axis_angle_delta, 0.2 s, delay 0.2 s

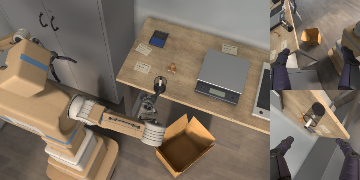R 376 -448 1069, 81 14 -56, -47 73 -49, 108, tips 0 -63 146, 0 62 147. L 292 62 1124, -7 -78 -62, -90 32 -30, 126, tips 0 75 146, 0 -74 147. Camera -321 -661 2439, 43 20 -88, 38 -92 -2

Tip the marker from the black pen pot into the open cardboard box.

right position: 2.6 -0.9 -3.5; rotation: 0.70 0.10 -0.71 34.5; gripper: 10.8; thumb: 0.0 0.0 0.0; index: 0.0 0.0 0.0
left position: 0.0 0.0 0.0; rotation: -0.83 -0.53 -0.19 0.1
